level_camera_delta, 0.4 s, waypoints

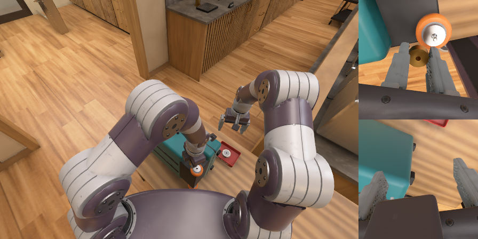R 247 659 432, -1 100 -1, 98 1 -18, 94. L 56 686 277, -1 100 0, 40 1 -92, 26. Base. Camera 1042, 0 80 60, 100 0 0

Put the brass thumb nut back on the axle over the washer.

R501499503501500498500 L516502482499500499474 B500500500
